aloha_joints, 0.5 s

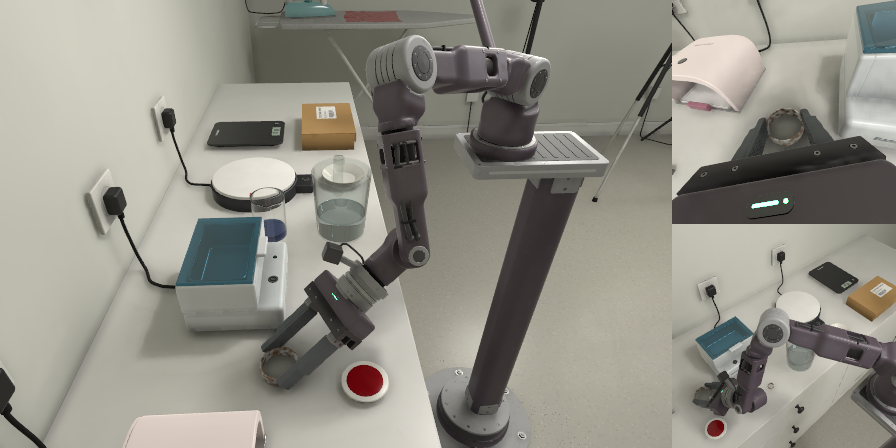R joints -37 73 26 98 37 -57 148, 544 369 18, 75 33 -57, 41 -91 0, 56. Camera 487 798 570, -5 -82 -58, -100 6 0
[-0.639, 1.268, 0.449, 1.711, 0.642, -1.001, 2.579, 0.51]

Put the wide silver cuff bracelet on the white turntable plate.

[-0.635, 1.127, 0.471, 1.829, 0.712, -0.999, 2.564, 0.42]
